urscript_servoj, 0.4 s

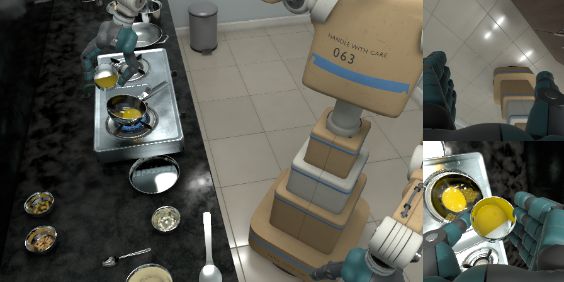R joints 2 95 90 80 -68 60, 495 -689 287, 39 -23 -89, 46 -79 40, 73, tips 0 -52 180, 43 47 184, 14 47 184, -14 47 184, -43 47 184. L joints 51 14 61 16 -109 98, 652 241 110, 0 0 -100, 0 -100 0, 156, tips 0 97 180, 43 -93 183, 14 -93 183, -14 -93 183, -43 -93 183. Torso joints 566. Camera 1120 141 1008, -57 -38 -73, -56 83 0
servoj([0.0341, 1.6515, 1.5668, 1.3947, -1.1901, 1.0526]) # right
rq_move(136) # right
set_thumb([0.000, -0.052, 0.180]) # right
set_index([0.043, 0.047, 0.184]) # right
set_middle([0.014, 0.047, 0.184]) # right
set_ring([-0.014, 0.047, 0.184]) # right
set_little([-0.043, 0.047, 0.184]) # right
servoj([0.8857, 0.2460, 1.0609, 0.2819, -1.9088, 1.7129]) # left
rq_move(0) # left
set_thumb([0.000, 0.097, 0.180]) # left
set_index([0.043, -0.093, 0.183]) # left
set_middle([0.014, -0.093, 0.183]) # left
set_ring([-0.014, -0.093, 0.183]) # left
set_little([-0.043, -0.093, 0.183]) # left
set_torso([0.566])

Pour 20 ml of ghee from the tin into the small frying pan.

servoj([0.0230, 1.6625, 1.5741, 1.4053, -1.1777, 1.0703]) # right
rq_move(161) # right
set_thumb([0.000, -0.039, 0.179]) # right
set_index([0.043, 0.041, 0.183]) # right
set_middle([0.014, 0.041, 0.183]) # right
set_ring([-0.014, 0.041, 0.183]) # right
set_little([-0.043, 0.041, 0.183]) # right
